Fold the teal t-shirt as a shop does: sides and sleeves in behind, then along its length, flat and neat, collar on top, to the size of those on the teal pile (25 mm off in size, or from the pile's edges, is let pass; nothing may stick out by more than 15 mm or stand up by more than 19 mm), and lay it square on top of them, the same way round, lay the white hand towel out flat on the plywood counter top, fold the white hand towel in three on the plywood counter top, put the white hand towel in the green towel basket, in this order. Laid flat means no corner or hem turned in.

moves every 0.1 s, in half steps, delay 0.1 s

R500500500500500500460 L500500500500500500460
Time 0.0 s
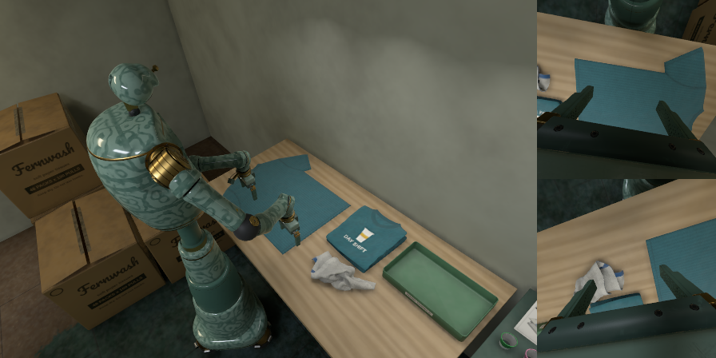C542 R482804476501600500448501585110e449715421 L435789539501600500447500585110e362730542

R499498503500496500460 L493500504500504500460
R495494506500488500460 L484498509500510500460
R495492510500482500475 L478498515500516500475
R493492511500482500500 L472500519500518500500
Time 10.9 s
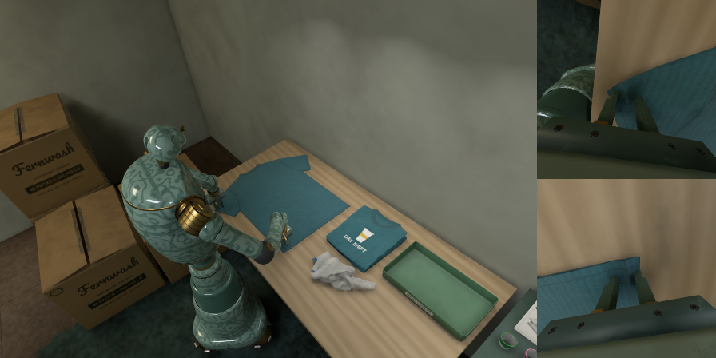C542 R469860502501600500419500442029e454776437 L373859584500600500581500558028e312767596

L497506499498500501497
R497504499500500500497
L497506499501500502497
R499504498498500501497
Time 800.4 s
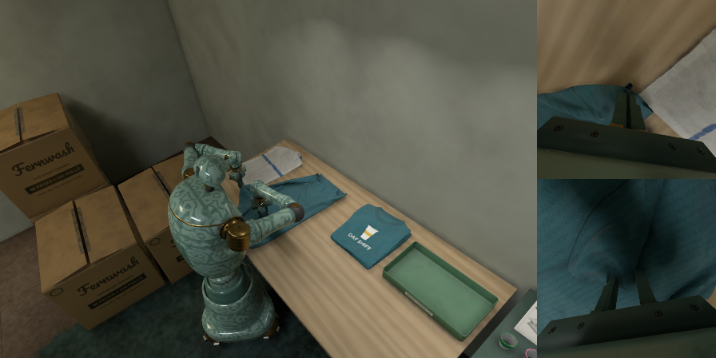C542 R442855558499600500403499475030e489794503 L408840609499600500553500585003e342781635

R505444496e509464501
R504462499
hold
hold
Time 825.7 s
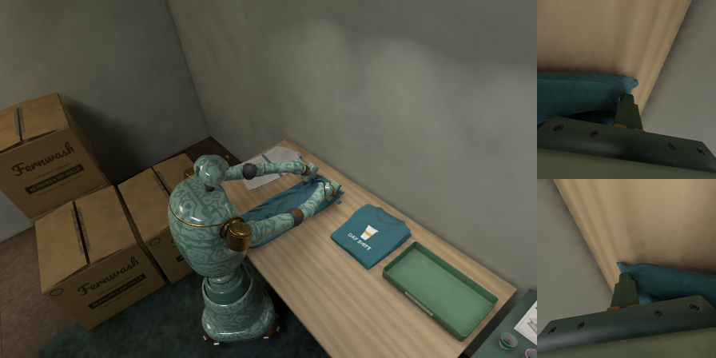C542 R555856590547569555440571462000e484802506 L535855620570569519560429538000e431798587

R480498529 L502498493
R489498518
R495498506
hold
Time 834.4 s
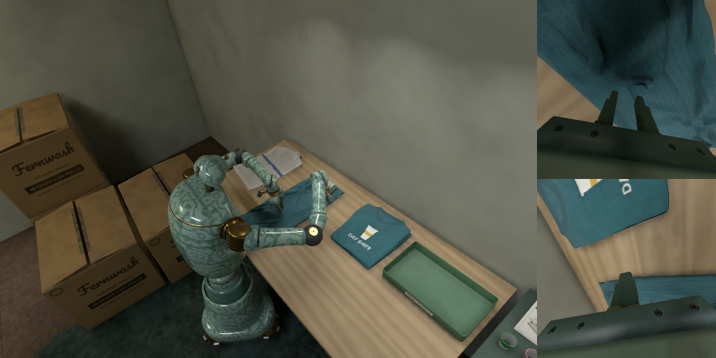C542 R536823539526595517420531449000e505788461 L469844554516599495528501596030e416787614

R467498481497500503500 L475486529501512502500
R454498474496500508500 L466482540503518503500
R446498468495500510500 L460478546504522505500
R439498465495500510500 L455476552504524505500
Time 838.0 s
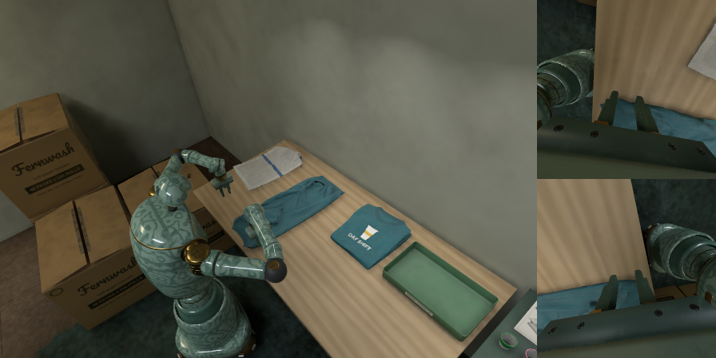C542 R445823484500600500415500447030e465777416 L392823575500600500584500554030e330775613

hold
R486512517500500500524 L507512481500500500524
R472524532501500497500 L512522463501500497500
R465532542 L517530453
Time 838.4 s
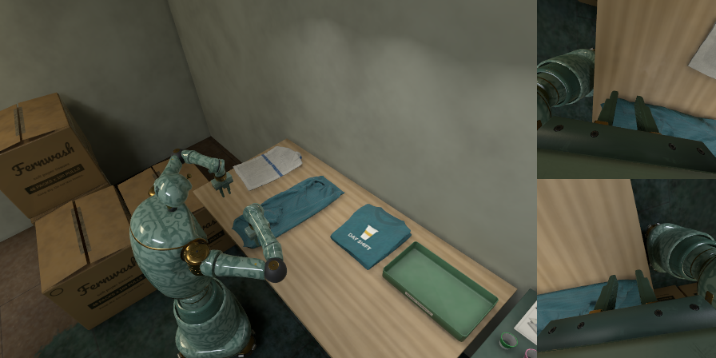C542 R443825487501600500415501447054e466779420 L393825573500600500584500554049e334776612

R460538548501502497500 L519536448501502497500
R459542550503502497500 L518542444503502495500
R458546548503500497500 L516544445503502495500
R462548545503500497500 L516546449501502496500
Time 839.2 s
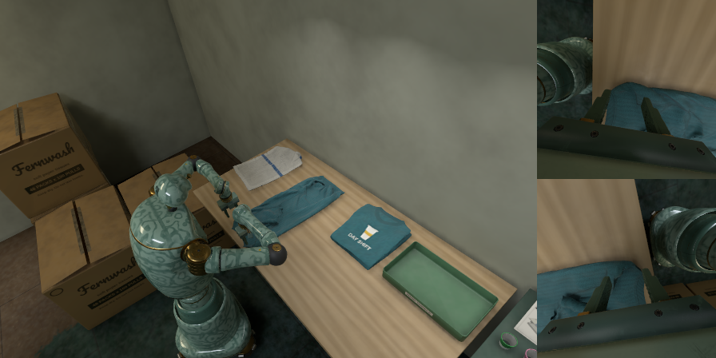C542 R428845505505600503415506448054e465794444 L400845553505600503585494552054e351789606

R497544503 L501544496
R500540500 L500542500502500499500
R499536498 L498536501
R499532498 L497530499
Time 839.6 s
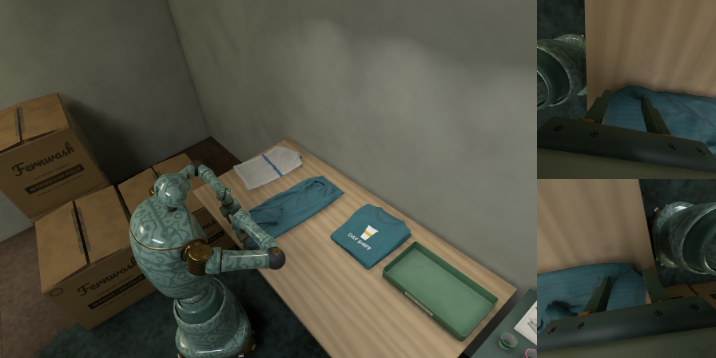C542 R427855506506600504415507448054e463801443 L401855552506600504585493552054e351796605

R500526500 L497524499
R500514500 L500514500
L500504500
hold
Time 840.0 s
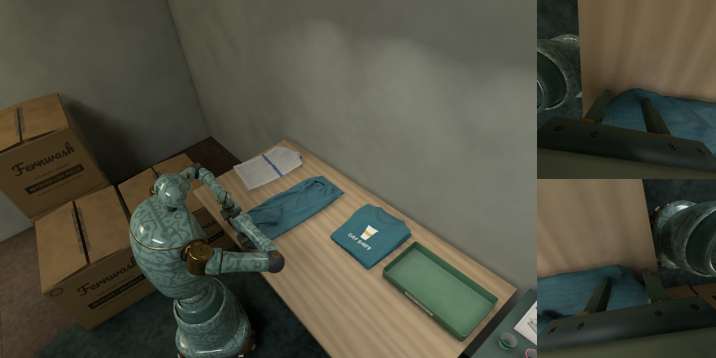C542 R427860506506600504415507448054e462803442 L401859552506600504585492552054e350798604

hold
hold
R500502500500500500497 L501502502498500501497
hold
R503502501500502500497 L501504502500500500497
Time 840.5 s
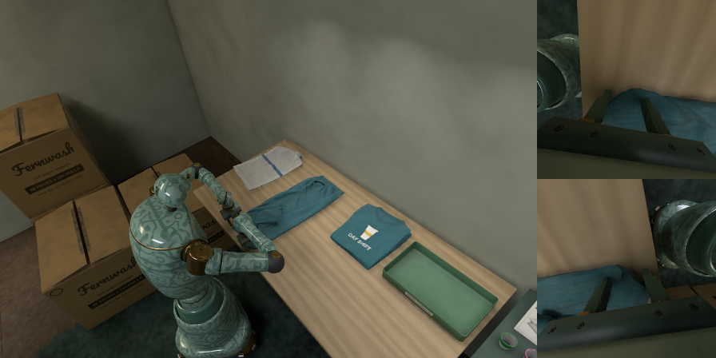C542 R427860506507600504415508448052e462803442 L401859552507600504585492552051e350798604

L503504501
R504502501501500497497 L503502501500500500497
R504502501
R504504501499500498497 L501504502500500500497
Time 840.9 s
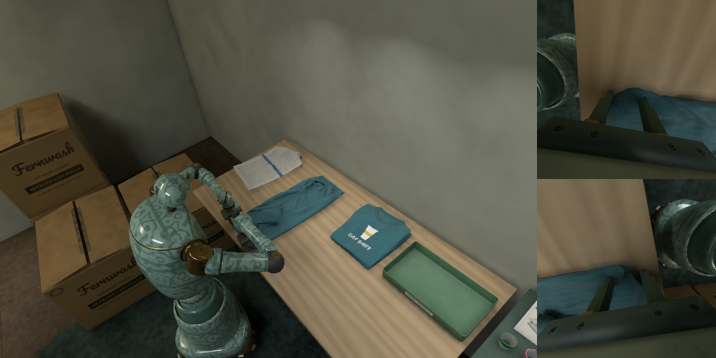C542 R428860506507600505415509449047e462803442 L401859552508600504585491552045e350798604

R505504503 L503504503
R507504502501500497497 L503502501500500500497
R508504504 L503502503
R508504504501500497497 L503504501500500500497
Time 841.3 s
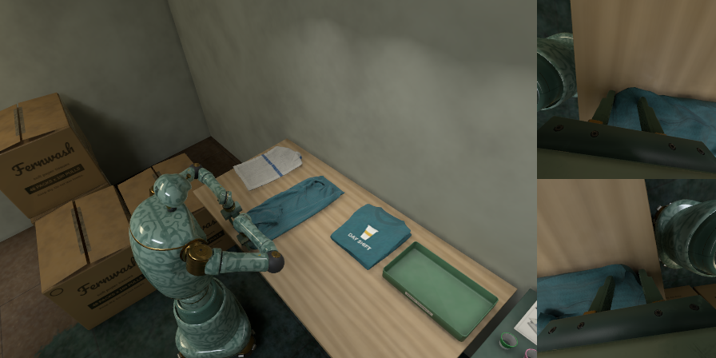C542 R428860506508600505415509448043e462803443 L402859553509600505585490551040e350798604

R508504504503500497500 L503504503501500497500
R508504504503500497497 L503502503501500497497
R508504504503500495500
R510504505503500495497 L503504503502498499497
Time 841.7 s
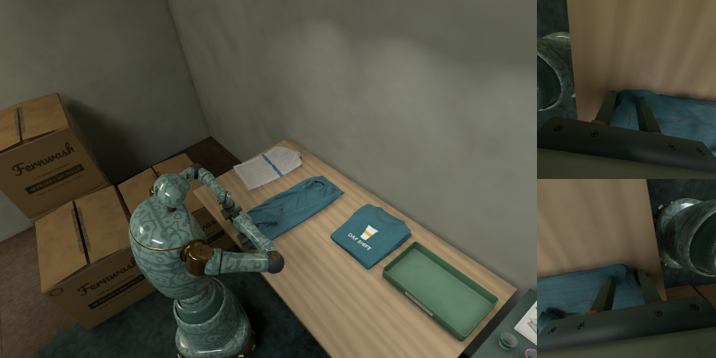C542 R428860507509599506415510448039e462803442 L403859553510599506585488551034e350798604

R510504505503500495500 L505504503501498497500
R510504505505500494497 L505504503501500497497
R510504505505500494500 L505504503501500497500
R510504505504500492497 L505504503503500497497
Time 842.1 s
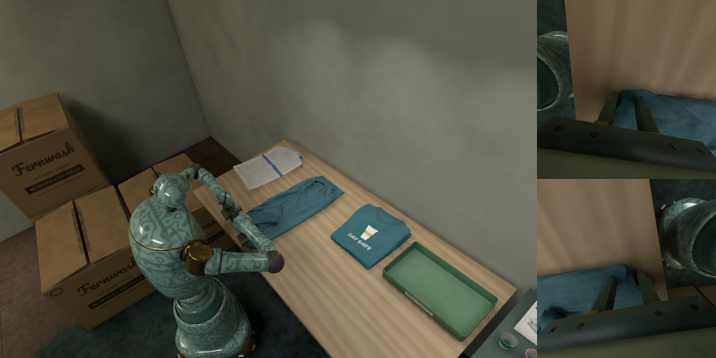C542 R429859507511599507415513448037e462803442 L403859553512599507585486551030e350799604

R511504507504500492500 L506504505503500495500
R511506507504500492497 L506504505503500495497
R511506507506502492500 L508504504505498494500
R508506506506502492497 L508504504504498492497
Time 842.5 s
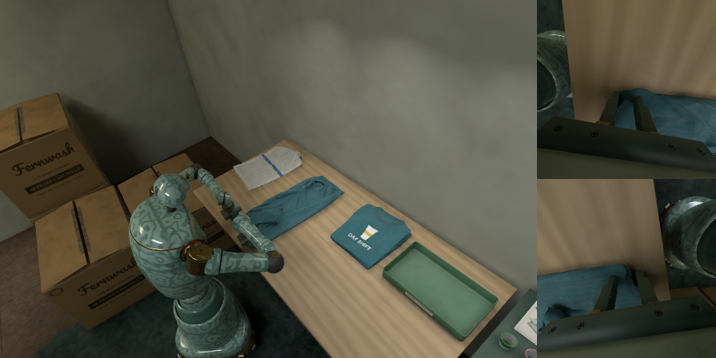C542 R430859507514599508416516448033e462803443 L403859554515599509584483551026e349799604

R510506505508500491500 L508506504504500492500
R513506507506500492497 L506506505503500495497
R513508507
R515508508503502495497 L509506508501500497497
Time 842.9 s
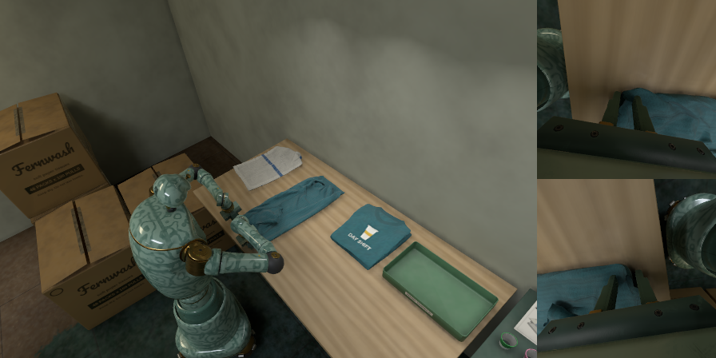C542 R430859507517598511416520449031e461804442 L404859554518598510584479551022e349799604

R516506510 L511504507
R513506509503500495497 L511504507502498499497
R511506507
R508506504501500497497 L506504505501500497497
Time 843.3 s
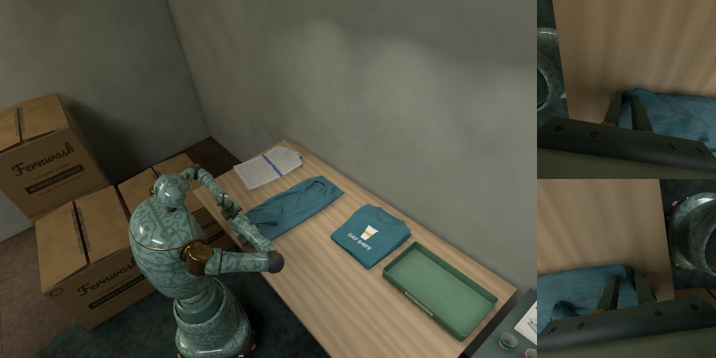C542 R431859508518598511416521449027e462803443 L405859555518598511583479551018e349799604

R508506506 L505504503
R506506505502500499497 L505502503500500500497
R506504505
R505504503501500497497 L503502501499500498497
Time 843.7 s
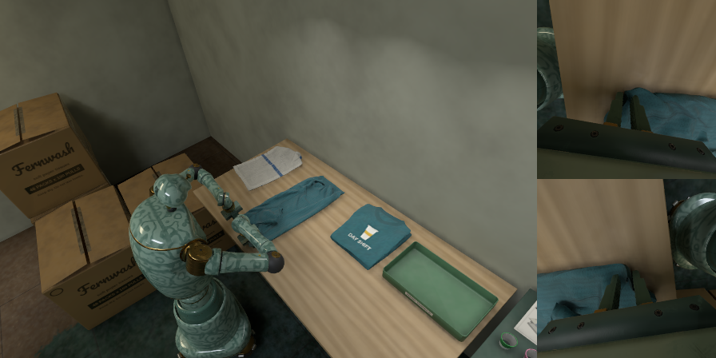C542 R432859509518598511417521449022e462804442 L405859555518598511584479551014e349799604

hold
R503504501502500499497 L500502500500500500497
hold
R501504502501500497497 L500502500500500500497
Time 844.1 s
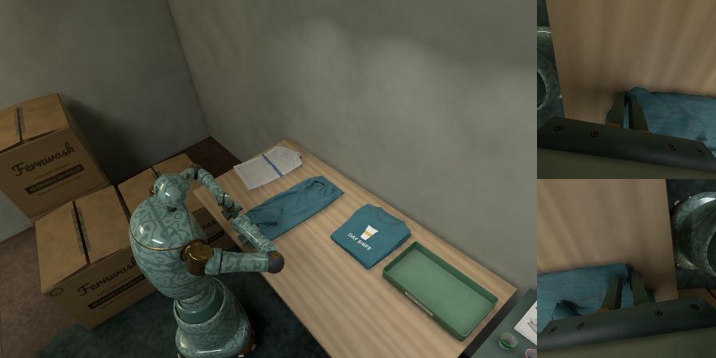C542 R432859509518598512417522449018e462804442 L406859555519597511583478550009e349799604

hold
R503504501500500500497
hold
R503502501502500499497 L498502501501498502497
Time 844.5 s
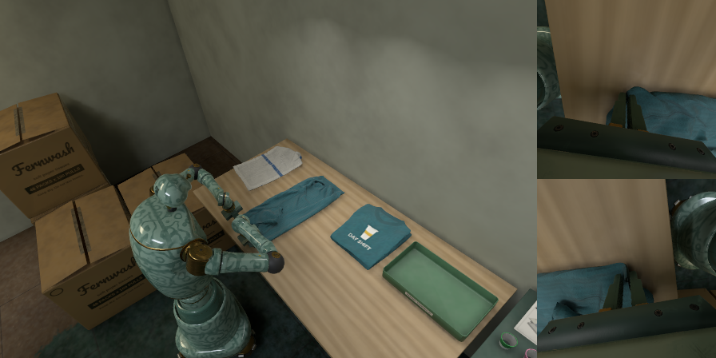C542 R432859509519598511417522449013e462804442 L406859555520597511583477550005e349799604

hold
R500502500500502500497
hold
R500502500500500500500
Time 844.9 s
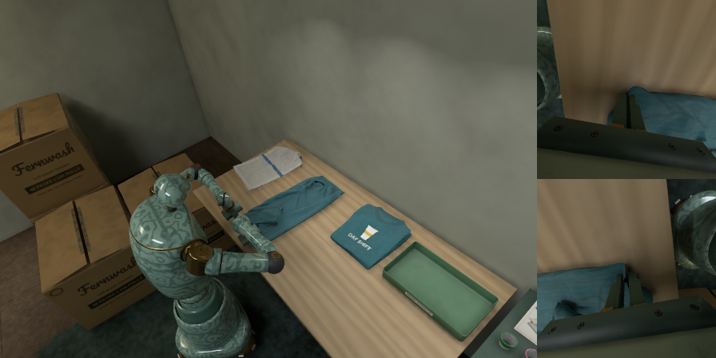C542 R432859509519597512416522450010e461804442 L406859555519597512583478551003e349799604

L500502500498500501506
R500502500500500500497 L500502500498500501527
R500502500500500500506
R499504498498500501506 L494502495
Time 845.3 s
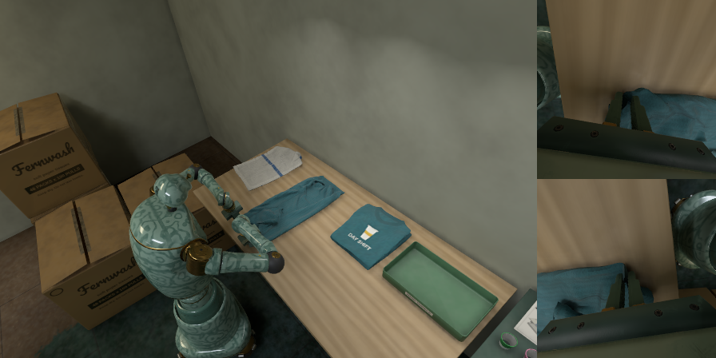C542 R432859509519597512417523450008e461804442 L406858555520597511583477551028e349799604

R499502498498500501506 L493496498497502505500
L492492500495502510500
L494488502493500511500
L494488502495500510500
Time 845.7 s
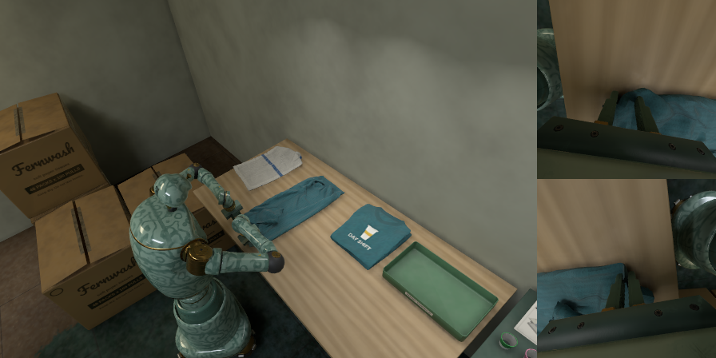C542 R432859509519597512417523450008e462804443 L405857555515598509584483551030e349797605

R499504498500500500500 L499494503496500508500
L505502503499500503500
L504508501
L500512500
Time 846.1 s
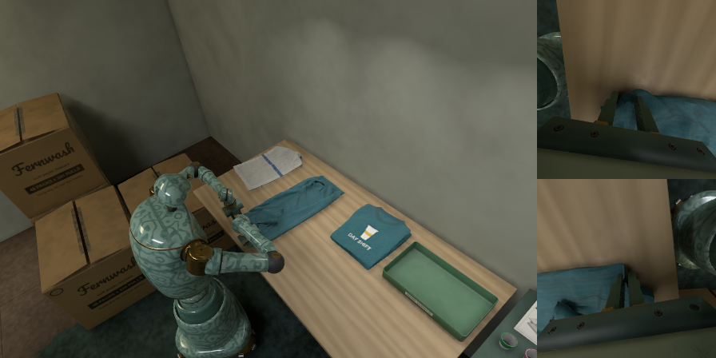C542 R432859509520597512417523450008e461804442 L405857556511599506585487551030e350797605

L500514500
L500512500
L500508500
hold
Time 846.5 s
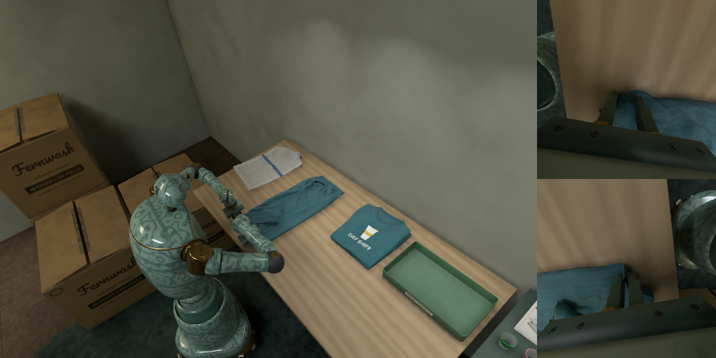C542 R432859509520597512417523450008e461804442 L405859556512599507585487551030e349798604

hold
L501506502502500499497
L501508502503500497500
L503508503503500497497
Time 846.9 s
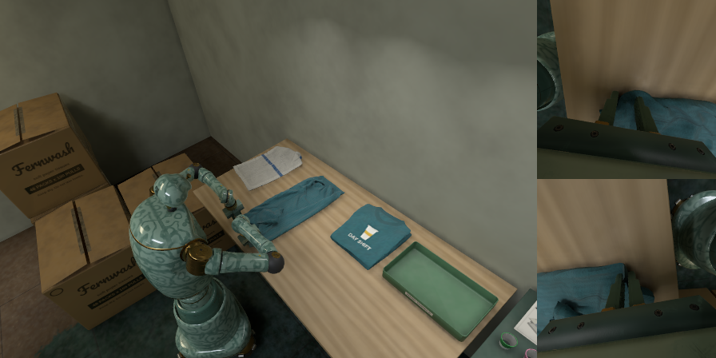C542 R432859509520597512417523450008e461804442 L405859556512599507585486551028e349798605

L504510505503500497500
L506510506505500494497
L508510506504498492500
L509510508506498492497
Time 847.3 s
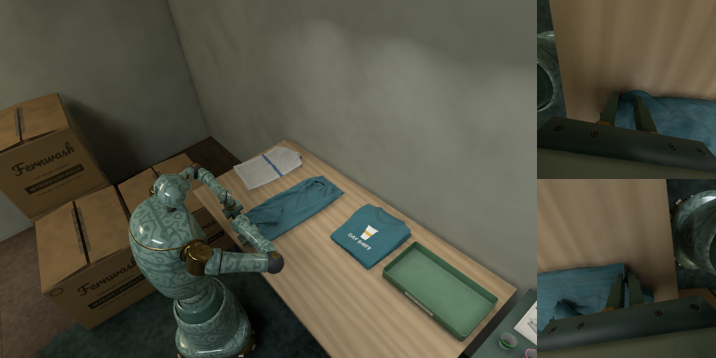C542 R432859509520597512417523450008e461804442 L405859556515599508584483551027e349798605

L511510509508500491500
L511510509506500492497
L514510510
L514510512505498494497
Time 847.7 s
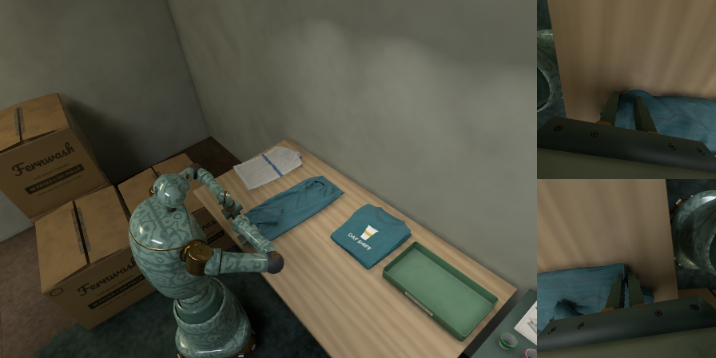C542 R432859509520597512417523450008e461804442 L405859556517598509584481550026e348799605

L516510512
L511510507503500497497
hold
L513510509503498495497
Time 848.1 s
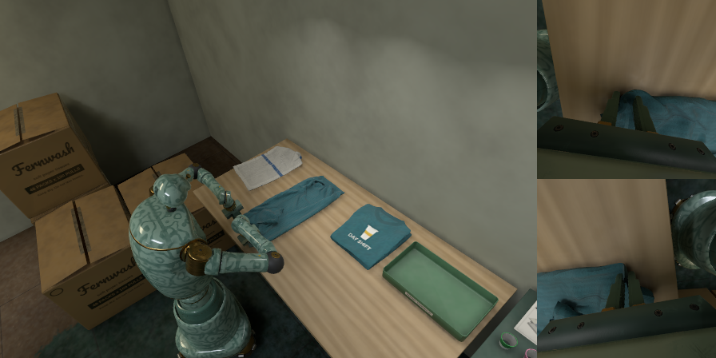C542 R432859509520597512417523450008e461804442 L406859557517598510584480550024e349799605

hold
L513508509
L510508505503500497497
hold
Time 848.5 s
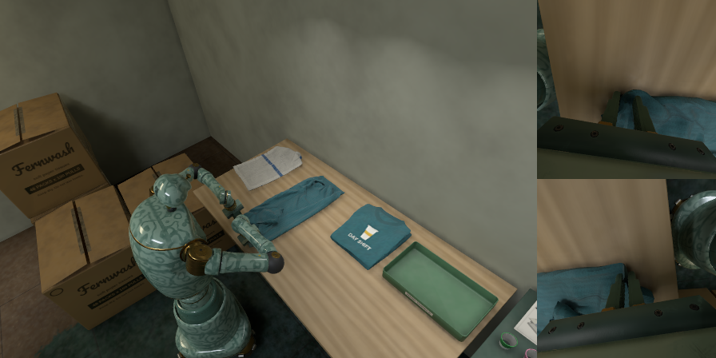C542 R432859509520597512417523450008e461804442 L407859557518598511584479550021e349799605

L507508502501498497497
hold
L508508504501498497497
hold
L508508504503500497497
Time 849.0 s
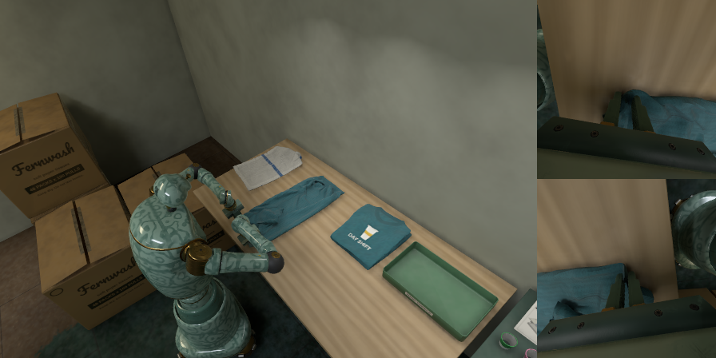C542 R432859509520597512417523450008e461804442 L407859557518598510584480550019e349799605

hold
R502504499499500503492 L508508504501498497493
L510508505503498495500
L507508502503498495495
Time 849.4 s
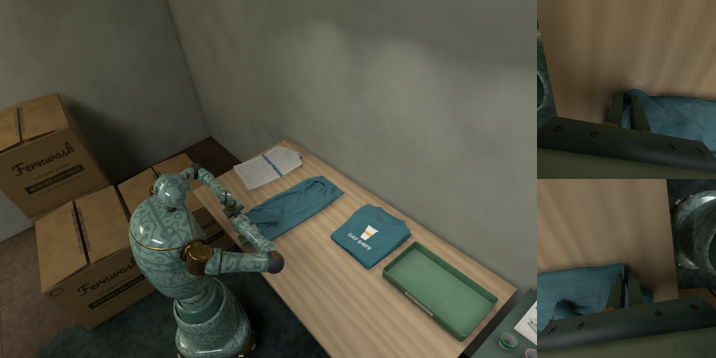C542 R433859509519597512417523450005e462804442 L407859558519598511584478550013e349799605

R499506498499500503497 L509508503e497514497
L509508501501498497497
L507508502
L503508501501500497497
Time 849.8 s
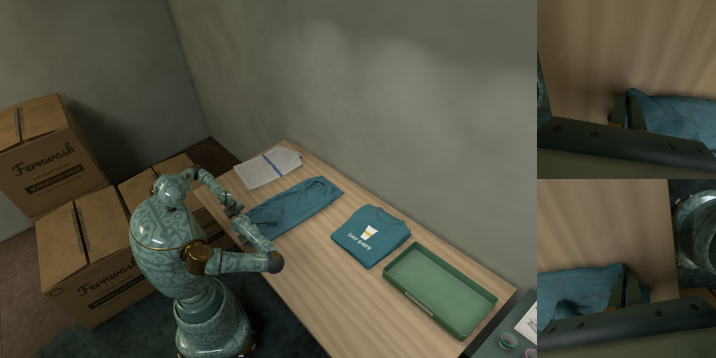C542 R433859509519597512417523450005e462804442 L409859558520597513583476551006e349800604

hold
hold
hold
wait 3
R497498497501500496500 L497498499501500497500
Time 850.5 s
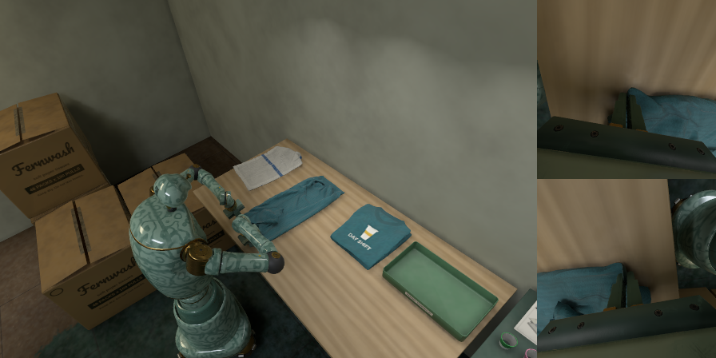C542 R433859509519597512417523450005e462804442 L409859558522597513583475550004e348800604

R494490494503500491500 L493488498505500494500
R489480491507500487500e499498504 L488478495506500492500
R484474488508500485500 L484470490507500489500
R479470488508500485500 L481468485507500487500
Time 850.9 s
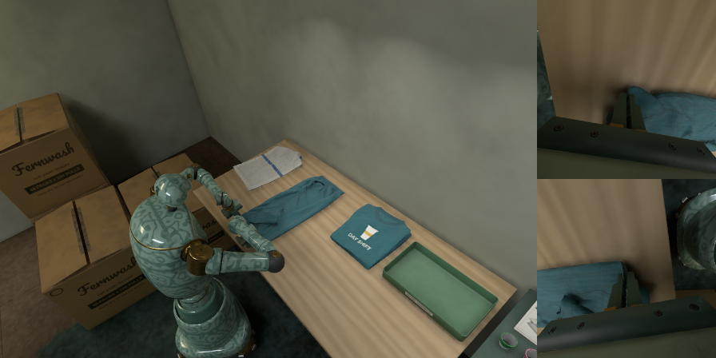C542 R430855507528595517419532451004e462803443 L406855557528595517581468549003e348799605

R477470486507500487500 L477470486507500487500
R477472486505500490500 L477474486507500489500
R479478486504500492500 L479478488506500494500
R487488491 L489488493
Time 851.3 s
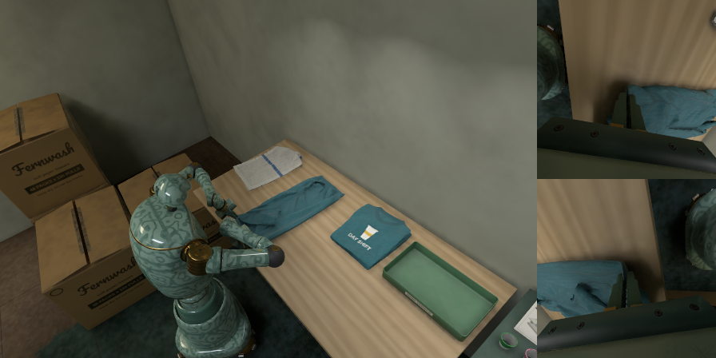C542 R426849505535591521422541453004e463799448 L402849554535591522578459547003e348797605

L497496497
hold
hold
hold
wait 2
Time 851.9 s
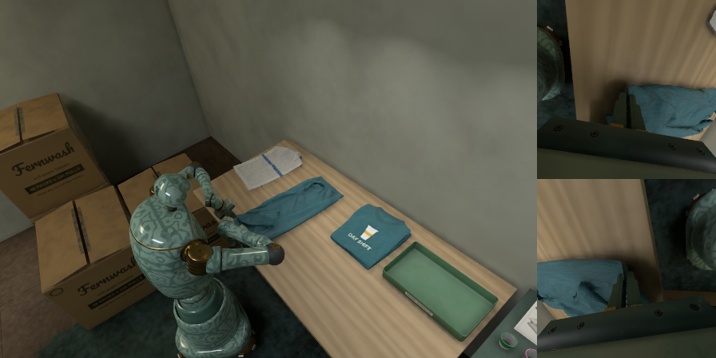C542 R425849504535591521422541453004e463798449 L401848554535591522578459547003e348797605

hold
B494500500
B481501500
B467501500
B456502500
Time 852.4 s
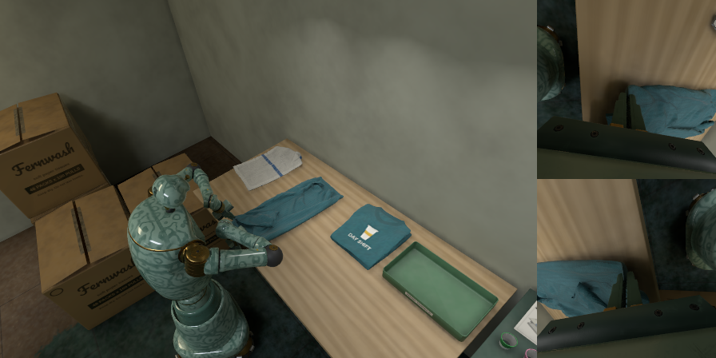C542 R419849501535591521422541453004e456798444 L395849550535591522578459547003e342797601

B448502500
B442502500
L497500499499500498500 B441502501
B444502501
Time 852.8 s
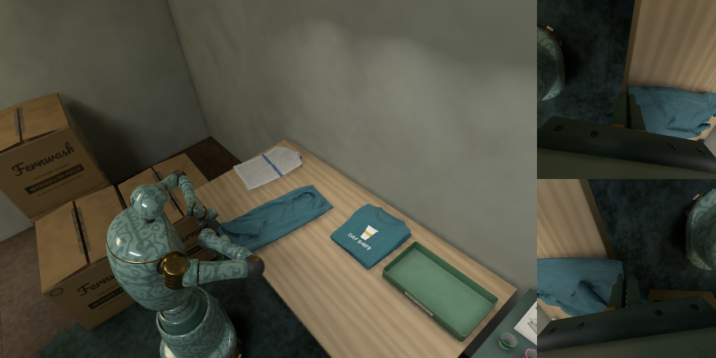C542 R397849488535591521422541453004e435798432 L374848537535591522578459547003e320797589

B449502500
B459502500
B470501500
B484501500
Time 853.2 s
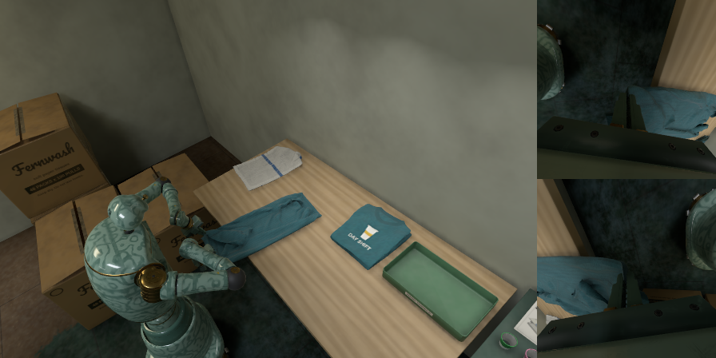C542 R381849478536591521422542453004e419798422 L357848527536591522577458548003e304797579

L503500501
hold
hold
hold
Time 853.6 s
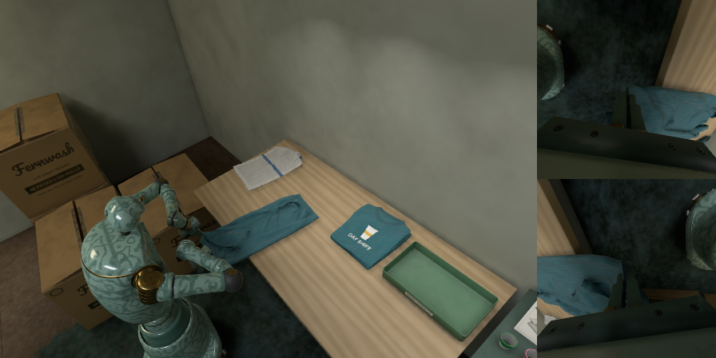C542 R381849478535591521422541452004e418798422 L357849527535591521578459548003e303797579

hold
hold
hold
hold
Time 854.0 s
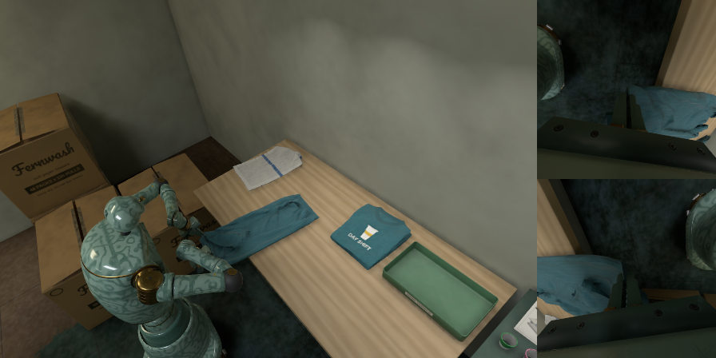C542 R381849477535591521422541453004e418798422 L357849527535591521578459548003e303797578

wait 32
R502482499499502503500 L502482499499502503500
R504462501497504505500 L504462501497506505500
R510448505496508508500 L510448505496508508500
R515442508494510508500 L515442508495508510500
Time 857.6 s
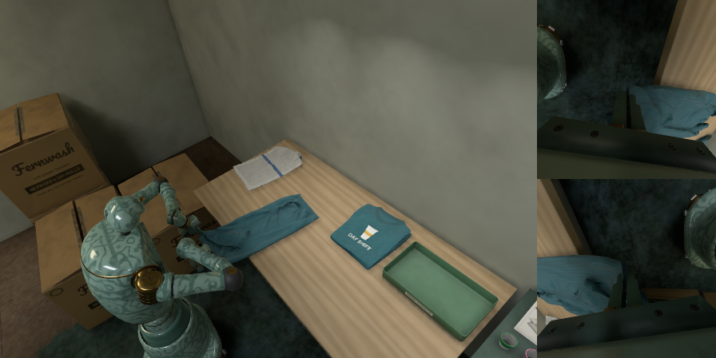C542 R381844478533592519420539454004e420791422 L357843527534592519580461546003e304791580

R521436512495510510500 L521436512495508510500
R528430515495508512500e507448489 L528430516495508512500
R534428517492506515500e507456483 L535428518492506515500
R542430521491502518500 L542430521489502520500
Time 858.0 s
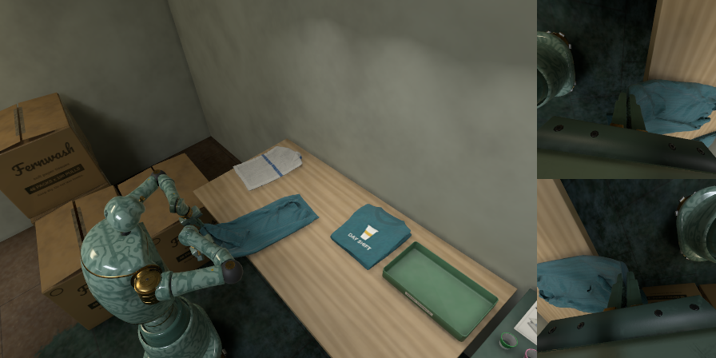C542 R387829481526596513414529458004e422779421 L363828530526596513586470542003e306779581

R548434527491500519500 L548434525489500520500
R551440528491500519500 L550440526493500517500
R548448525492500515500 L546448528494500514500
R540458521495500510500 L541460523495500512500
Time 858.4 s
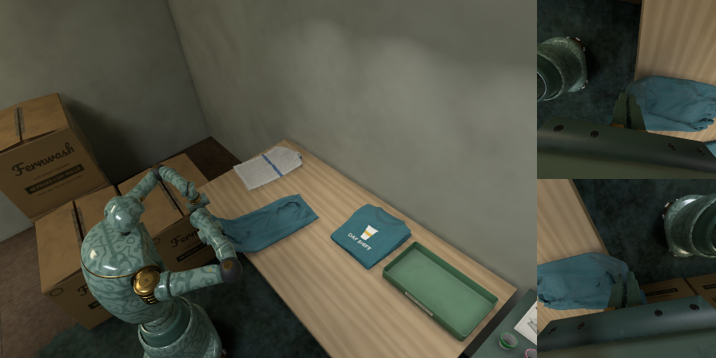C542 R397815486512599506411513457004e422772419 L373814535512599506589486543003e312769578

R523478514497500505500 L523478512498500507500
L505492503
R497498499500500500500
hold
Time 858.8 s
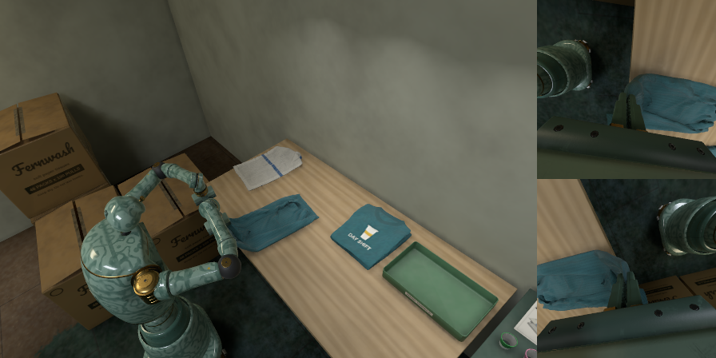C542 R402811489508600504411509456004e422770420 L378810538508600504590491543003e315767576

hold
hold
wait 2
B501500500
B502500500
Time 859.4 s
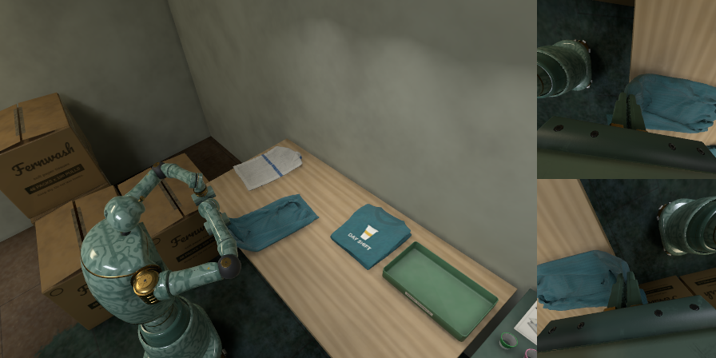C542 R401811489508600504411509456004e422770420 L377810538508600504590491543003e315767577

R500500500 B504499500
B505499500
B507499500
B508499500
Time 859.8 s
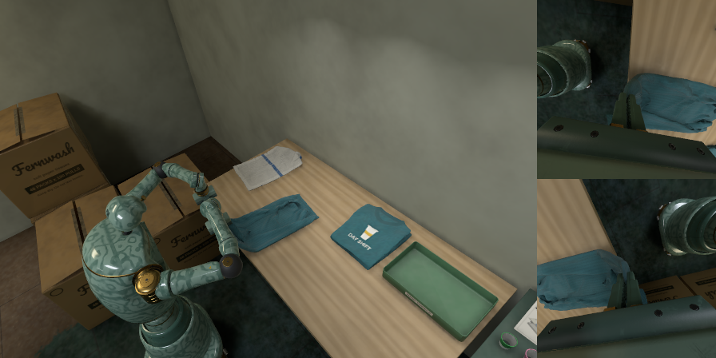C542 R404811490508600504411509456004e424770421 L380810539508600504590491543003e317767577

B509499500
B510499500
B512499500
B513499500
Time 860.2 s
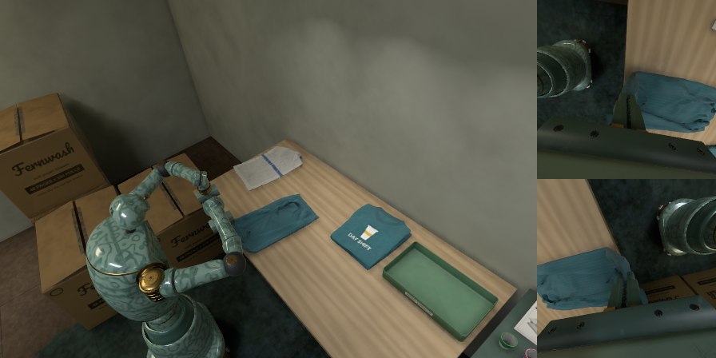C542 R408811492508600504411509456004e428770423 L383810541508600504590491543003e321767580

L500500500498500501500 B515498500
B516498500
B516498500
B517498500
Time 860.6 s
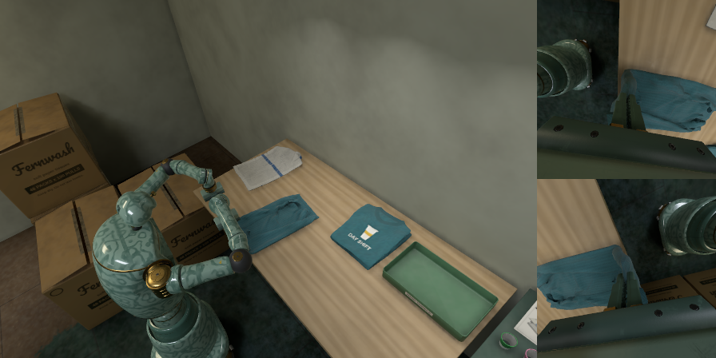C542 R414811495508600504411509456004e434770426 L390810544508600503590492543003e327768583

B519498500
B520498500
B520497500
B521497500
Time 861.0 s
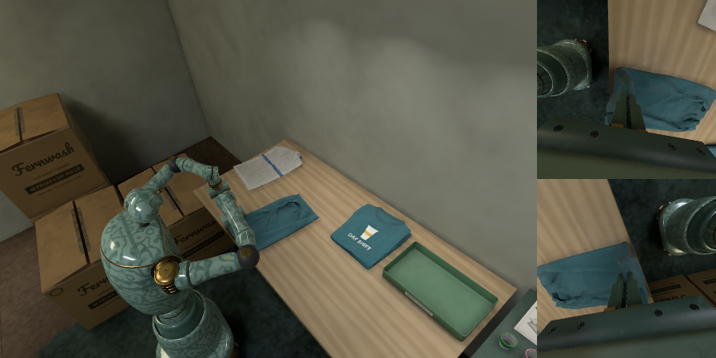C542 R422811499508600504411509456004e442770430 L398811548508600503590492543003e335768587

B521497500
B522498500
B523498500
B524497500
